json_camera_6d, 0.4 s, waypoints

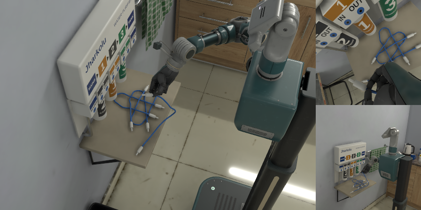R -16 -27 1540, -27 94 -22, -46 7 89, 0, tips 18 39 106, 19 52 108, 7 45 62, -11 44 55, -23 42 50. Camera 1436, 1 -60 -80
{"arm": {"position": [-0.016, -0.027, 1.540], "rotation": [-0.845, -0.341, -0.413, -0.460, 0.069, 0.885], "gripper": 0.000, "thumb": [0.018, 0.039, 0.106], "index": [0.019, 0.052, 0.108], "middle": [0.007, 0.045, 0.062], "ring": [-0.011, 0.044, 0.055], "little": [-0.023, 0.042, 0.050]}}

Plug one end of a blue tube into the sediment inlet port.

{"arm": {"position": [-0.069, -0.071, 1.555], "rotation": [-0.829, -0.553, 0.077, -0.129, 0.324, 0.937], "gripper": 0.000, "thumb": [0.020, 0.056, 0.095], "index": [0.023, 0.034, 0.095], "middle": [0.007, 0.045, 0.062], "ring": [-0.011, 0.044, 0.055], "little": [-0.022, 0.042, 0.050]}}
